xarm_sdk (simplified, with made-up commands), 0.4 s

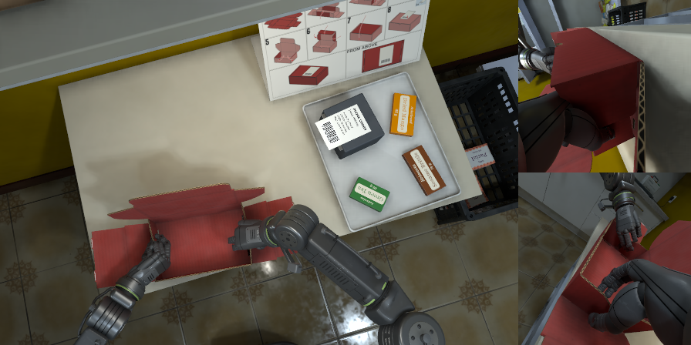R 583 -88 54, -3 1 -100, 15 99 0, 31, tips 13 18 104, 20 61 105, 5 61 105, -8 33 55, -18 32 50. L 638 129 43, 87 0 -50, 0 100 0, 0, tips 13 -35 103, 20 -44 105, 5 -44 105, -9 -36 47, -18 -35 43. Base. Camera 538 -101 1052, 20 -4 -98, -21 -98 0
right.set_servo_cartesian([582.7, -87.8, 53.7, 179.8, -1.6, 171.6])
right.set_gripper_position(322)
right.move_thumb(12.5, 17.6, 104.3)
right.move_index(19.6, 60.7, 105.0)
right.move_middle(5.0, 60.8, 105.3)
right.move_ring(-7.8, 33.2, 55.3)
right.move_little(-17.8, 32.5, 49.6)
left.set_servo_cartesian([637.9, 128.7, 42.9, -179.9, 60.3, 179.9])
left.set_gripper_position(0)
left.move_thumb(12.6, -34.7, 103.4)
left.move_index(19.7, -44.1, 105.0)
left.move_middle(5.0, -44.0, 104.8)
left.move_ring(-8.9, -36.1, 47.0)
left.move_little(-18.4, -35.3, 43.0)
base.move(0.0, 0.0, 0.0)

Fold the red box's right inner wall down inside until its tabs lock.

right.set_servo_cartesian([580.5, -109.3, 110.1, 179.9, -0.3, 169.1])
right.set_gripper_position(323)
right.move_thumb(12.6, 17.7, 104.3)
right.move_index(19.5, 61.1, 105.8)
right.move_middle(4.9, 60.9, 105.3)
right.move_ring(-7.8, 33.2, 55.4)
right.move_little(-17.9, 32.6, 49.4)
left.set_servo_cartesian([638.8, 129.7, 39.3, -180.1, 60.8, 179.9])
left.set_gripper_position(1)
left.move_thumb(14.7, -63.7, 86.4)
left.move_index(15.8, -27.2, 96.3)
left.move_middle(3.7, -27.5, 93.9)
left.move_ring(-9.1, -36.3, 46.6)
left.move_little(-18.1, -35.3, 43.2)
base.move(0.1, 0.1, 0.0)
